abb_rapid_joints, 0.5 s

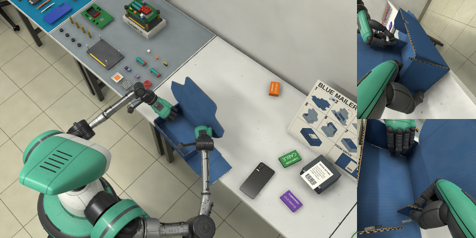R joints 62 39 -57 92 65 -58 -7, 578 -89 54, 5 1 -100, 66 75 4, 0, tips 16 41 124, 17 52 125, 6 45 63, -10 43 56, -22 41 50. L joints 41 21 -19 84 63 -80 -82, 582 124 24, 37 -6 -93, 8 100 -3, 5, tips 17 -39 122, 21 -58 123, 4 -60 123, -12 -62 121, -28 -63 109. Torso joints 228. Base. Camera 21 -651 1699, 30 38 -87, 69 -72 -7
T_ROB_R: MoveAbsJ [61.7,38.9,-57.5,92.1,65.0,-58.5,-6.7], vmax, fine, tool0;
T_ROB_R: g_MoveTo 0.0;
T_ROB_R: Set_thumb [15.8,40.6,123.5];
T_ROB_R: Set_index [16.7,51.8,124.5];
T_ROB_R: Set_middle [6.5,44.7,62.7];
T_ROB_R: Set_ring [-9.7,43.0,56.0];
T_ROB_R: Set_little [-21.5,41.5,50.2];
T_ROB_L: MoveAbsJ [40.6,20.9,-19.5,83.8,62.9,-80.2,-82.3], vmax, fine, tool0;
T_ROB_L: g_MoveTo 5.1;
T_ROB_L: Set_thumb [16.9,-38.6,121.7];
T_ROB_L: Set_index [21.0,-57.5,123.4];
T_ROB_L: Set_middle [4.5,-59.9,122.9];
T_ROB_L: Set_ring [-12.1,-62.2,120.6];
T_ROB_L: Set_little [-27.9,-62.5,109.1];
Set_torso [228.3];
Set_base [0.0,0.0,0.0];

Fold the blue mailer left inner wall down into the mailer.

T_ROB_R: MoveAbsJ [61.7,38.0,-58.0,90.4,66.0,-59.1,-7.9], vmax, fine, tool0;
T_ROB_R: Set_thumb [28.7,68.6,108.5];
T_ROB_R: Set_index [23.6,22.4,106.9];
T_ROB_R: Set_middle [6.4,44.9,63.3];
T_ROB_R: Set_ring [-9.9,42.8,56.0];
T_ROB_R: Set_little [-21.4,41.6,50.6];
T_ROB_L: MoveAbsJ [42.3,20.2,-18.8,80.9,65.7,-82.1,-83.3], vmax, fine, tool0;
T_ROB_L: g_MoveTo 0.3;
T_ROB_L: Set_thumb [17.3,-63.9,109.9];
T_ROB_L: Set_index [20.4,-44.4,119.7];
T_ROB_L: Set_middle [4.4,-53.3,121.5];
T_ROB_L: Set_ring [-12.1,-59.1,120.3];
T_ROB_L: Set_little [-27.1,-58.6,108.5];
